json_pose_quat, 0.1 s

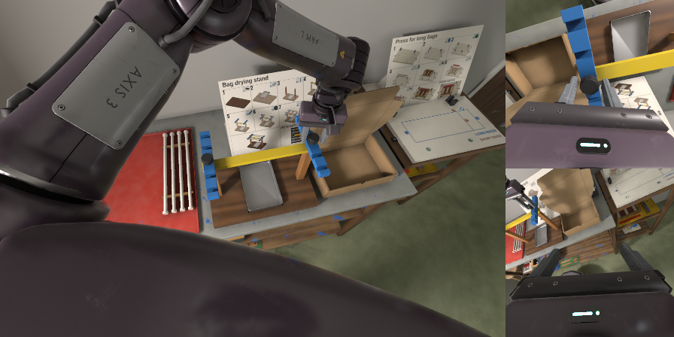R 320 -525 404, 64 42 -64, 33 -91 -26, 110. L 558 -30 270, 0 0 -100, -20 98 0, 43. Base. Head 17 60. Camera 118 15 806, 47 15 -87, 30 -96 0
{"right": {"position": [0.320, -0.525, 0.404], "rotation": [0.189, -0.899, -0.104, -0.380], "gripper": 0.110}, "left": {"position": [0.558, -0.030, 0.270], "rotation": [0.000, 0.103, -0.995, 0.001], "gripper": 0.043}, "base": [0.000, 0.000, 0.000], "head": [0.301, 1.050]}

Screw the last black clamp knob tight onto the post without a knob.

{"right": {"rotation": [0.188, -0.899, -0.104, -0.381]}, "left": {"position": [0.558, -0.031, 0.270], "rotation": [0.000, 0.164, -0.987, 0.000]}, "head": [0.300, 1.050]}
